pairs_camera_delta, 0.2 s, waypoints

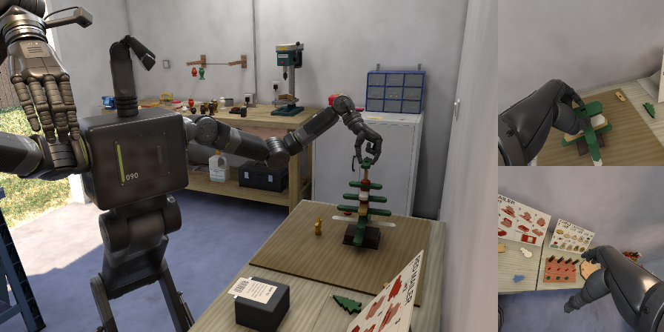R -303 -63 630, 4 94 33, 60 25 -76, 96, tips 15 -12 123, 21 106 124, 4 106 125, -13 107 122, -28 104 102. L 401 -18 1316, -16 98 -15, -92 -9 38, 14, tips 16 -26 124, 16 -64 125, 7 -45 63, -10 -43 56, -22 -42 51. Base. Camera 739, -4 -94 -33

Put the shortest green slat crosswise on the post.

R: position x=+0 y=+0 z=+0 | L: position x=+0 y=+1 z=+0 rotation rx=+0.0 ry=+0.2 rz=+0.1 grip=-14 thumb thumb_x=+1 thumb_y=-7 thumb_z=-1 index index_x=+1 index_y=+7 index_z=-2 middle middle_x=+0 middle_y=+0 middle_z=+0 ring ring_x=+0 ring_y=+0 ring_z=+0 little little_x=+0 little_y=+0 little_z=+0 | base forward=+0 left=+0 turn_left=+0.0
